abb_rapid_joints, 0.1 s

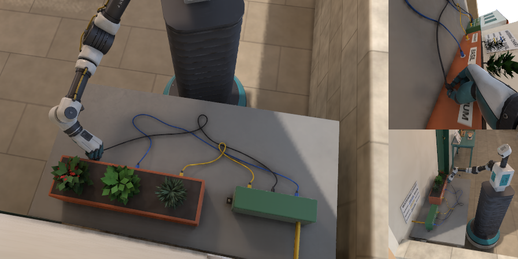R joints 24 44 54 82 -63 -114, 510 -532 858, 50 -21 -84, 39 92 0, 1, tips 16 36 124, 16 60 126, 7 45 64, -10 43 57, -22 42 52. Torso joints 429. Base. Camera 924 -144 2075, -36 2 -93, 16 99 -4
MoveAbsJ [24.3,43.6,54.1,82.3,-62.6,-114.2], vmax, fine, tool0;
g_MoveTo 1.2;
Set_thumb [16.0,36.1,124.4];
Set_index [15.6,59.6,125.8];
Set_middle [6.9,45.1,64.0];
Set_ring [-9.9,42.7,57.1];
Set_little [-22.1,41.7,51.8];
Set_torso [429.3];
Set_base [0.0,0.0,0.0];

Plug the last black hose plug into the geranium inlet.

MoveAbsJ [22.9,44.0,55.8,82.8,-62.0,-113.4], vmax, fine, tool0;
g_MoveTo 0.5;
Set_thumb [16.1,47.9,120.3];
Set_index [17.8,47.7,121.6];
Set_middle [6.9,45.2,63.9];
Set_ring [-9.9,43.0,56.4];
Set_little [-22.0,41.9,50.9];
Set_base [0.2,-0.1,0.0];
